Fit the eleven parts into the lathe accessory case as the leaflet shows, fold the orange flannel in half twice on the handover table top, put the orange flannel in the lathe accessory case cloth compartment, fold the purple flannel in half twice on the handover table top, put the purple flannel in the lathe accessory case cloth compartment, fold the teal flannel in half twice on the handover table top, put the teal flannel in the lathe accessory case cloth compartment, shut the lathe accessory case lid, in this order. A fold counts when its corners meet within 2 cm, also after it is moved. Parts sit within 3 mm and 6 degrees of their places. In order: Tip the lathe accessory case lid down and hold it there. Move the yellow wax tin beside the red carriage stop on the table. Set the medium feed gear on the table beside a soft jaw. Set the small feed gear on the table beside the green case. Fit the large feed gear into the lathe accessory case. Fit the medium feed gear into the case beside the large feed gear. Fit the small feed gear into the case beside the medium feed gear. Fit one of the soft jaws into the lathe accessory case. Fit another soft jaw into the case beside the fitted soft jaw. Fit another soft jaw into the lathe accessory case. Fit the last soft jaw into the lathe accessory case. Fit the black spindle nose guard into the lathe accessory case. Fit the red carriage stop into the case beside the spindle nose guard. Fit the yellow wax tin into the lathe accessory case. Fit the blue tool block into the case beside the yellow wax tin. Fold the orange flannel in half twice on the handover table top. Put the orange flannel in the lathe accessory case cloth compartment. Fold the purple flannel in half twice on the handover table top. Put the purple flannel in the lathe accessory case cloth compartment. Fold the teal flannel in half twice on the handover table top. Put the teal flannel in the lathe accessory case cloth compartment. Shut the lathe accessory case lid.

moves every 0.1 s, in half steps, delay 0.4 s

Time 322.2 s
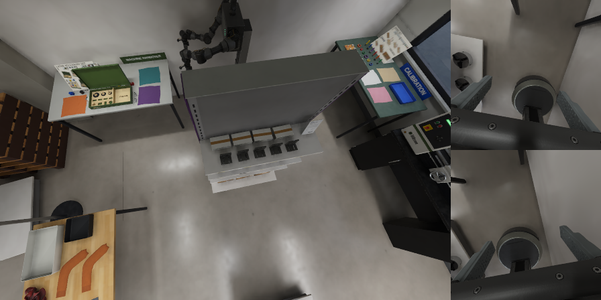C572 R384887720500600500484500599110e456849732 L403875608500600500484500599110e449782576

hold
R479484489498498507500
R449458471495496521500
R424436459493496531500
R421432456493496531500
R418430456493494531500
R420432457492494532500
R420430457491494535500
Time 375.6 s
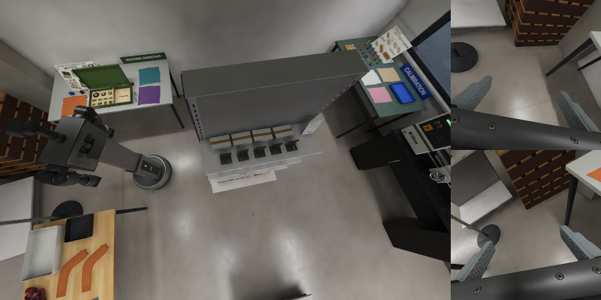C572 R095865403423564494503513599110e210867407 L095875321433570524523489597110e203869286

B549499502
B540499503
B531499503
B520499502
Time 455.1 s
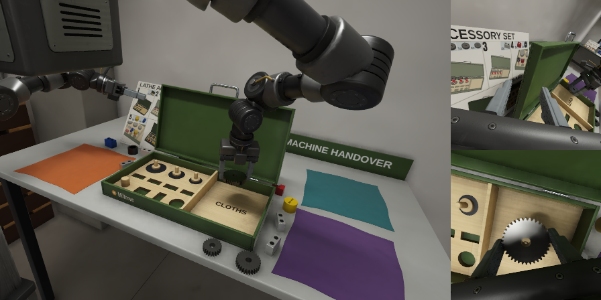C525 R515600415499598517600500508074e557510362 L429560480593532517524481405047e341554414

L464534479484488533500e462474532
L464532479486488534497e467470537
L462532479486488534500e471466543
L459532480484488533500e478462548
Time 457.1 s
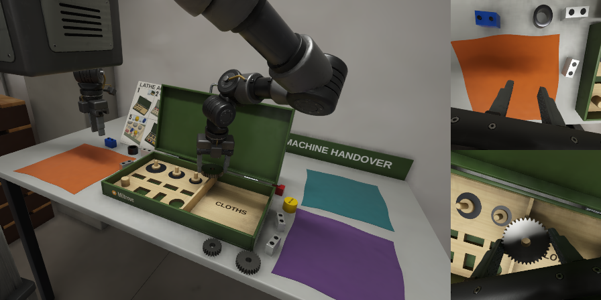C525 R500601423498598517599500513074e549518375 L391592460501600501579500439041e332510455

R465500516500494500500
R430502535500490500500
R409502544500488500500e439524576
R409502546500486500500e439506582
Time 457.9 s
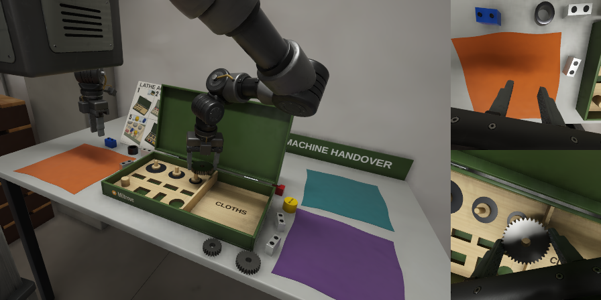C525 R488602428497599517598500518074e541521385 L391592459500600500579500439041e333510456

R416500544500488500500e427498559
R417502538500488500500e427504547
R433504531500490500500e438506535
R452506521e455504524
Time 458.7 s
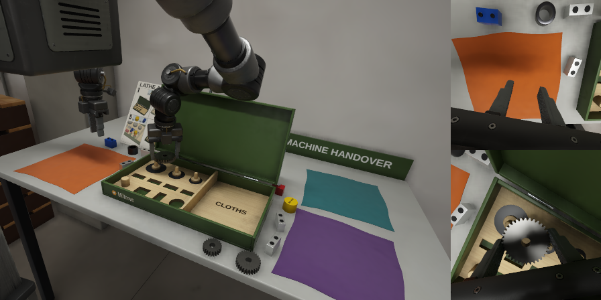C525 R454604446494599516594500535074e513522411 L390592460500600500579500439041e333510456

R485504505
hold
hold
hold
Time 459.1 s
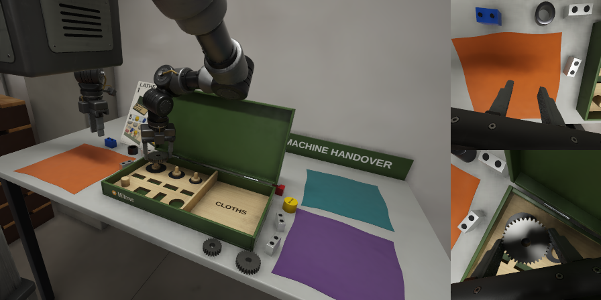C525 R448606448494599516594500535074e507523413 L391592460500600500579500439041e333510456

hold
R500500500
R500504500
R500506498
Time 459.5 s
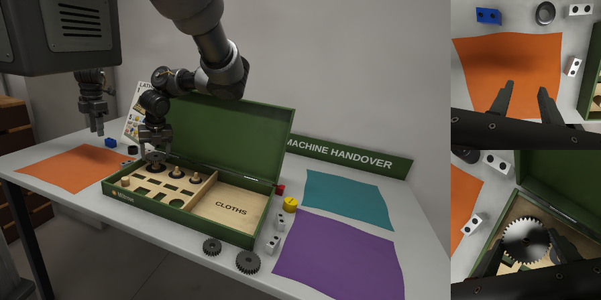C525 R446607449494599516594500535074e505523413 L390592460500600500579500439041e333510456

R500506498
R500506498
R500506498
R500504500
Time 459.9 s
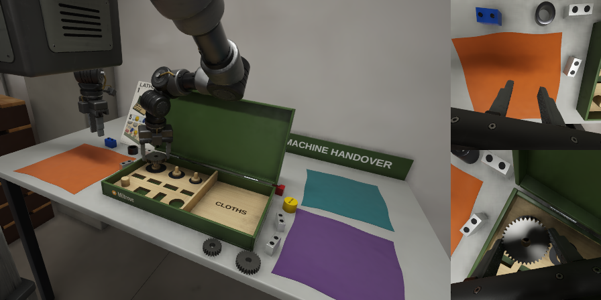C525 R447607449494599516594500535074e505524413 L391592460500600500579500439041e333510456

R500504500
hold
hold
hold
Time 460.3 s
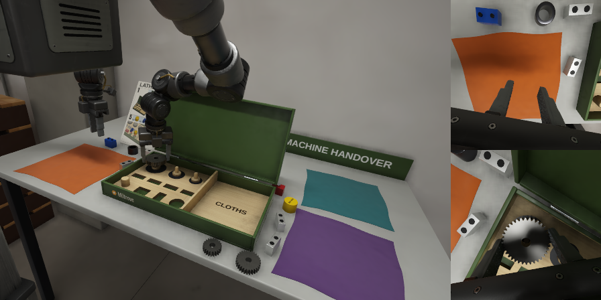C525 R447609449494599516594500535074e505525413 L391592460500600500579500439041e333510456

R500502500
R500506500
R500508498
R500506500
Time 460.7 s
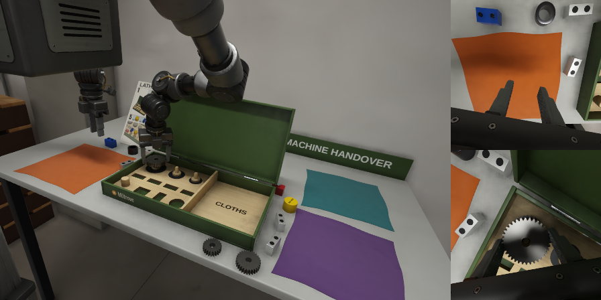C525 R447610449494599516594500535074e505525412 L391592460500600500579500439041e333510456

R500506500
R500508500
R500508498
R500506498
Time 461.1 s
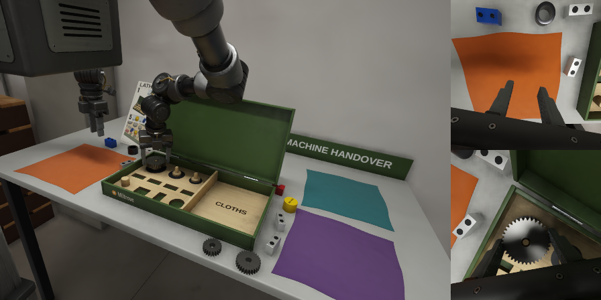C525 R447612449494599516594500535074e504526412 L391592460500600500579500439041e333510456

R500502500
hold
hold
R500506500
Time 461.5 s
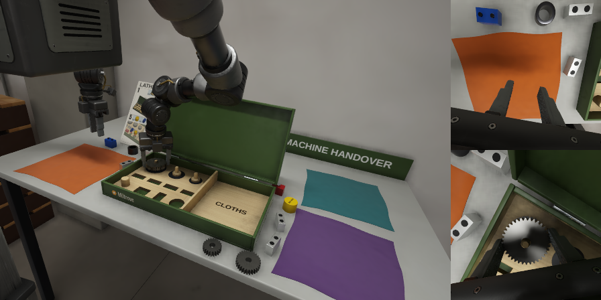C525 R447614449494599516594500535074e504526412 L391592460500600500579500439041e333510456

R500508500
R500510500
R500512500
R500512500500500500500
hold
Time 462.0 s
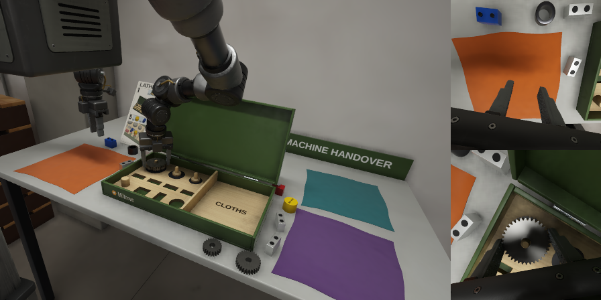C525 R447614449494598516594500535074e504526411 L391592459500600500579500439041e333510456

hold
R500510500
R500506500
R500502500
R500500500
R500498500
hold
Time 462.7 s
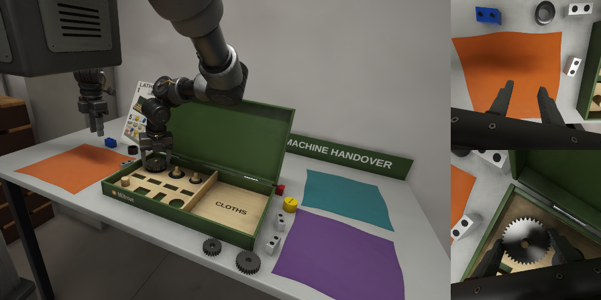C525 R447614449494598517593500536074e504527411 L391592459500600500579500439041e333510456

hold
R498500500500500500510
hold
hold
hold
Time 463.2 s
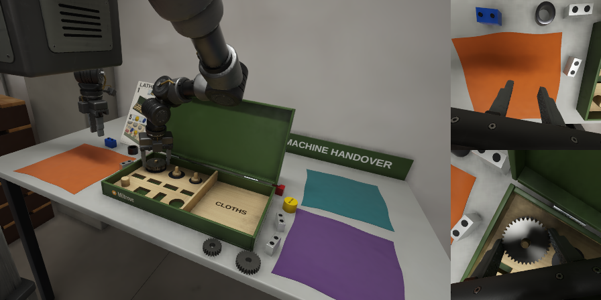C525 R447614449494598516594500535074e504527411 L391592460500600500579500439041e333510456

hold
hold
R500492498
R500486498
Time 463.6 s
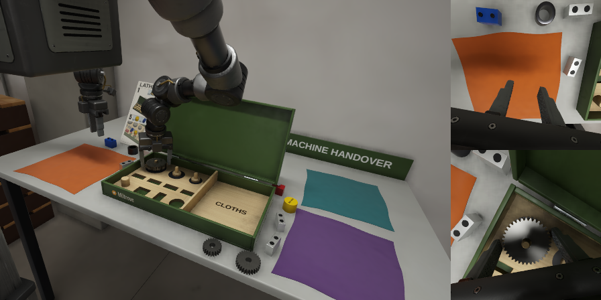C525 R447614449494598516594500535084e504527411 L390592460500600500579500439041e333510456

R502480500
R502480500
R503474495
R507470487
R513462480e524480504
R519458472e531468507
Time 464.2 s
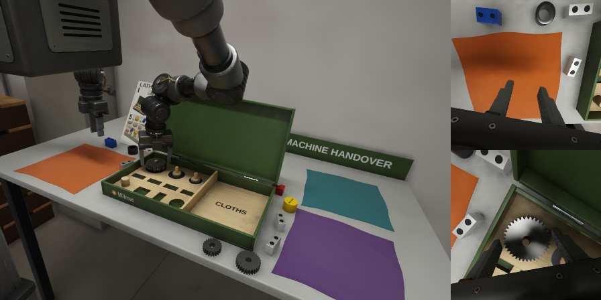C525 R447611449494598516594500535084e505526412 L391592460500600500579500439041e333510456

R533466454498506500500e542460506
R549480440496512499500e552462498
R560492428496518501500e560466488
R568498420494522501500e567472477
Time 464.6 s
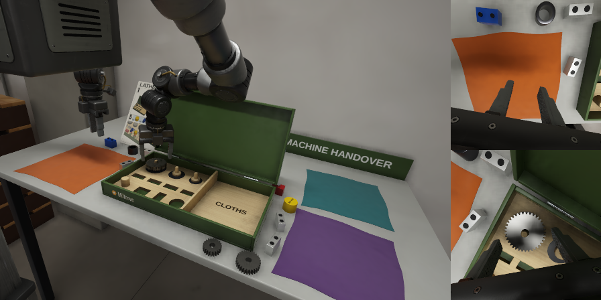C525 R448605447494598517594500535084e508523412 L390592460500600500579500439041e333510456

R573500417494522501500e569486461
R573500419494522501500e568496448
R574502415494522501500e568500438
R571502416494522501500e567496436
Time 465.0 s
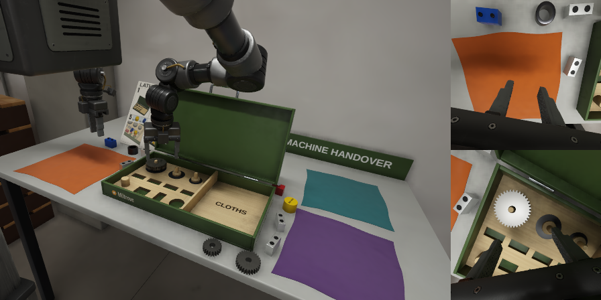C525 R457600436495599516596500528084e518516412 L390592460500600500579500439041e333510456

R571502416494522499500
R571500416494522499497
R571500416494522501500
R571500418494522501500
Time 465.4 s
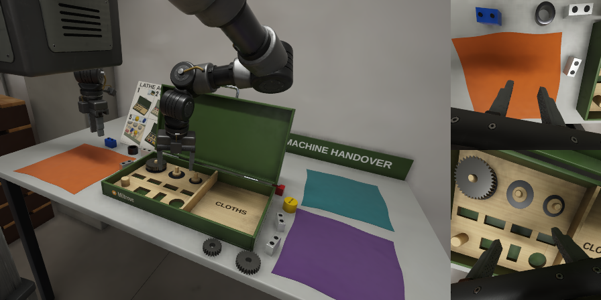C525 R470600421497599513599501515084e532514402 L391592460500600500579500439041e333510456

R573502417494522501500
R573500419494522501500
R573500417494522501500
R571500416496522499500
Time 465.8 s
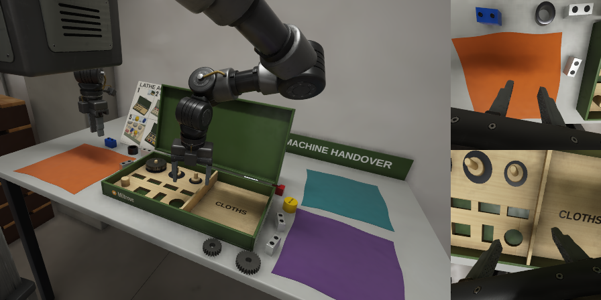C525 R486600402499600509600502497084e546512387 L391592460500600500579500439041e333510456

R569500418496522499500
R568502420496522501500
R563506424496520501500
R555512433496516501500
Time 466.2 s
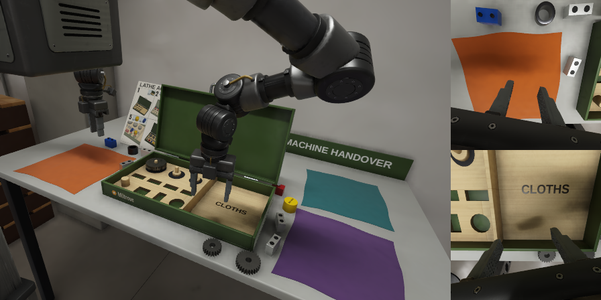C525 R501600385499600504598501481081e558507366 L391592460500600500579500439041e333510456

R539522448498510500500
R530530460
R522536468
R519538472
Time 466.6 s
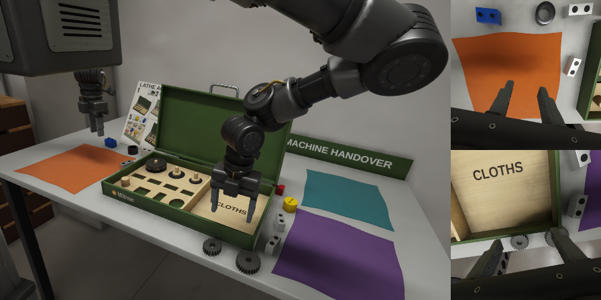C525 R515601368500600501594501466081e565497344 L391592459500600500579500439041e333510456

R517540471e497508497
R515540471
R513534478500500500500
R508530485
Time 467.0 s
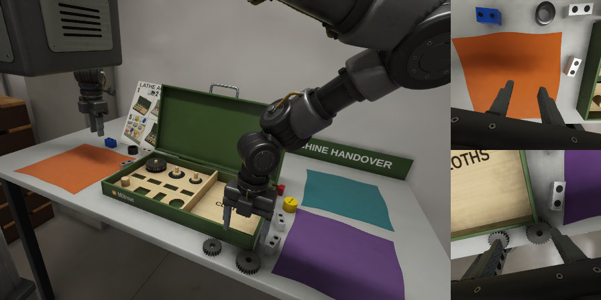C525 R523607359500600500592500462081e566494336 L391592460500600500579500439041e333510456

R504524493
R499520498
R498518500
R500516500
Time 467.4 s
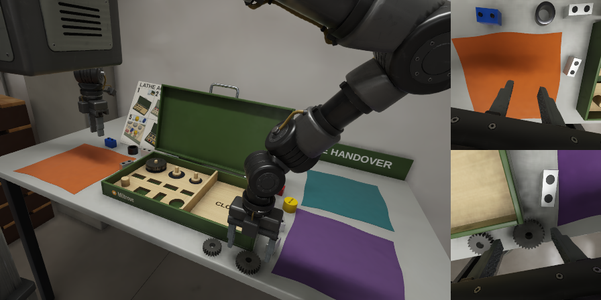C525 R526615354500600500593500462081e565496335 L391592459500600500579500439041e333510456

R500514500
R500512500
hold
hold
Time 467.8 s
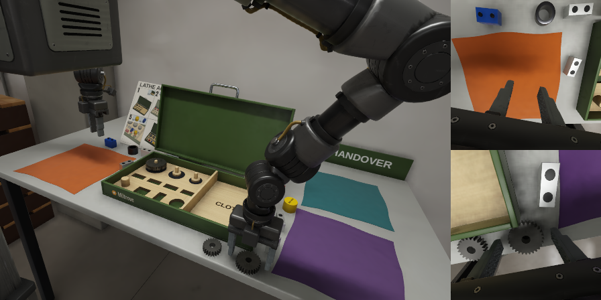C525 R526619353500600500593500462081e564499336 L391592460500600500579500439041e333510456

hold
R500500500500500500492
hold
hold
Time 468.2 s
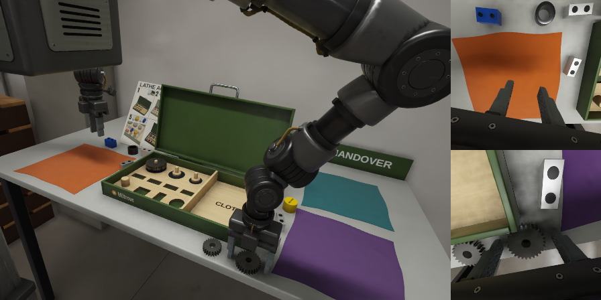C525 R526622353500600500592500462081e563501337 L391592460500600500579500439041e333510456

hold
R500500500500500500492
hold
R500500500500500500492
hold
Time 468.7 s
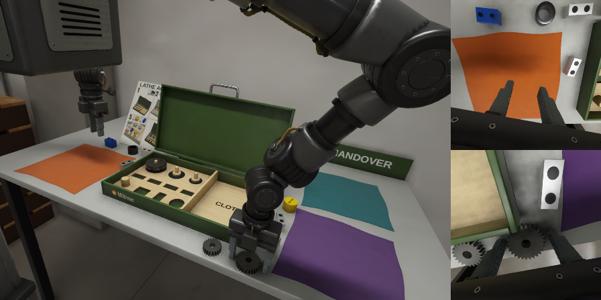C525 R526622353500600500592500462073e563501337 L391592460500600500579500439041e333510456

R500500500500500500492
hold
hold
hold
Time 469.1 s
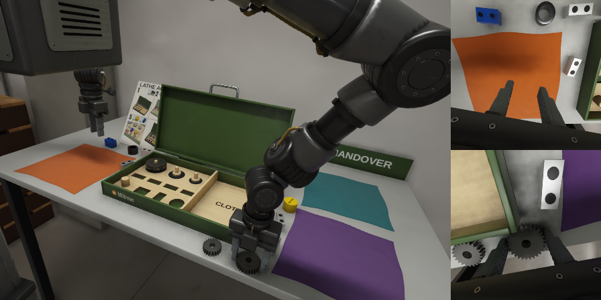C525 R526622353500600500592500462060e563501337 L391592460500600500579500439041e333510456

R500486500
R500470500
R497450503
R493436511
R490424516
R486424525
R473444543500492500500
R461466561500484500500
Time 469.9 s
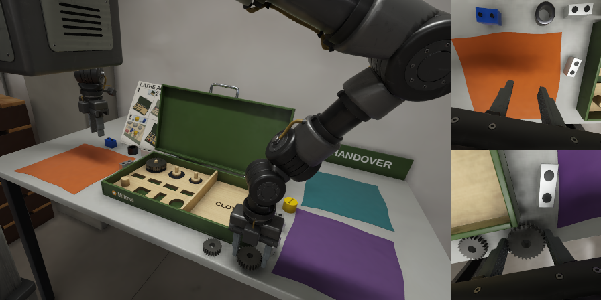C525 R526616353500600500593500462060e565497335 L391592460500600500579500439041e333510456

R449486576500480500500
R445498584498480500500e483556599
R442502587498478500500e475554613
R440502589500478500500e466548617
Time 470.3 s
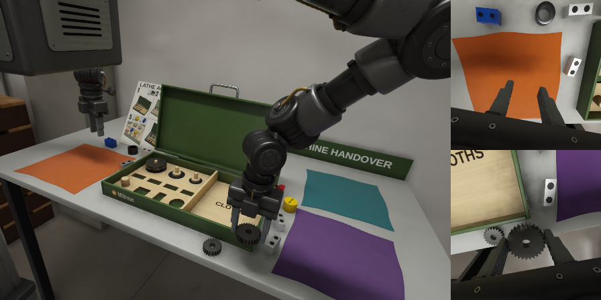C525 R523602358500600501593500464060e566490334 L391592459500600500579500439041e333510456

R440502589500478500500
R440502587500478500500
R440502587500478500500
R440502587500478500500
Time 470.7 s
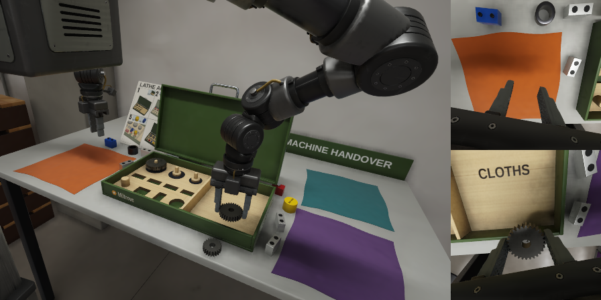C525 R512601375500600500597500478060e563500352 L391592460500600500579500439041e333510456

R440502587500478500500
R441500585500478500500
R441500585500478500500
R440500587502478500500e436504579
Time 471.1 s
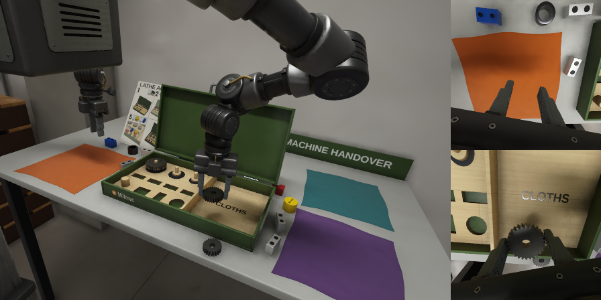C525 R500602392500600500600500493060e554508374 L391592460500600500579500439041e333510456

R443502585502478500500e435500575
R443502585500478500500
R443502583500478500500
R447502578502480500500
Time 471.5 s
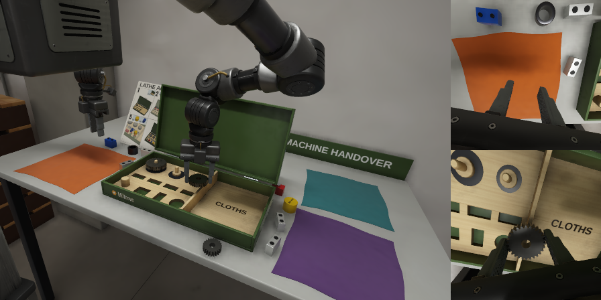C525 R488602410500600500600500509060e542512393 L391592460500600500579500439041e333510456

R460506558502488500500
R475508537
R484510523
R485512519500500500500
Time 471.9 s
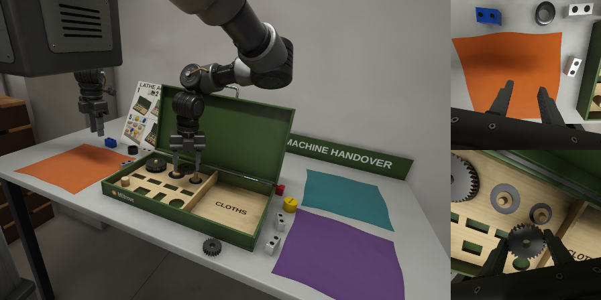C525 R476603428500600500597500525060e529512407 L391592460500600500579500439041e333510456

R486512517
R486512517
R491508510
hold
